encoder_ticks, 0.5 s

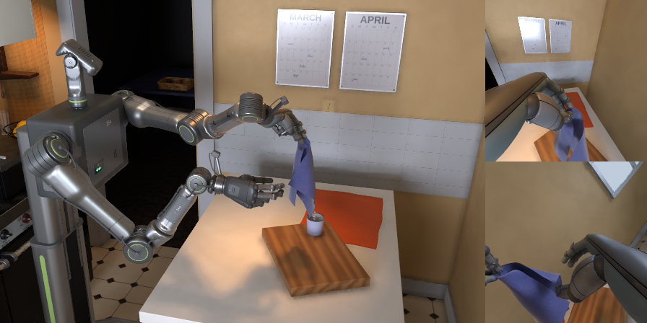R joints 37 -7 111 -11 -63 89, 795 -84 1296, 74 66 -15, 67 -74 0, 49, tips 17 22 148, 28 89 149, 8 89 149, -12 48 79, -26 46 71. L joints 96 -9 36 -43 -110 111, 861 31 1421, 61 15 -78, 4 -99 -15, 0, tips 18 -48 147, 27 -66 148, 7 -65 148, -12 -51 67, -26 -50 60. Torso joints 869. Camera 1033 -1508 1992, -22 89 -39, 97 24 1
2471,1972,3307,1924,1336,3059,49,17,22,148,28,89,149,8,89,149,-12,48,79,-26,46,71,3136,1951,2452,1557,802,3313,0,18,-48,147,27,-66,148,7,-65,148,-12,-51,67,-26,-50,60,869

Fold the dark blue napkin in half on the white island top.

2472,1971,3308,1923,1335,3059,49,18,23,148,28,89,149,7,89,149,-12,48,79,-25,47,72,3128,1949,2471,1550,794,3304,0,19,-60,143,27,-62,146,7,-60,146,-12,-51,67,-25,-49,61,869
